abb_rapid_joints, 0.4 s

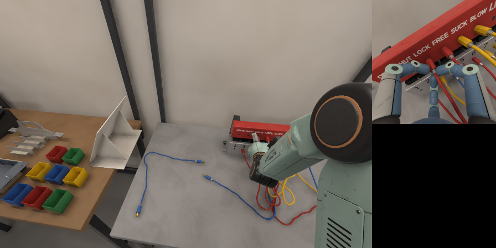R joints -1 29 130 17 -55 139, 585 -50 1024, 91 -22 -35, -42 -50 -76, 13, tips 0 -18 133, 11 7 132, -11 6 133. Torso joints 305. Base. Camera 54 222 1565, 75 11 -66, 14 -99 0
MoveAbsJ [-1.0,29.5,130.0,17.1,-55.0,139.4], vmax, fine, tool0;
g_MoveTo 13.1;
Set_thumb [0.0,-18.0,132.8];
Set_index [11.4,6.7,132.4];
Set_middle [-10.8,6.0,132.6];
Set_torso [304.6];
Set_base [0.0,0.0,0.0];

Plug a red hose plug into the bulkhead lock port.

MoveAbsJ [-0.8,30.3,126.9,17.4,-52.7,138.6], vmax, fine, tool0;
g_MoveTo 0.0;
Set_thumb [0.0,-9.5,127.8];
Set_index [0.1,0.8,124.8];
Set_middle [1.0,-0.5,125.1];
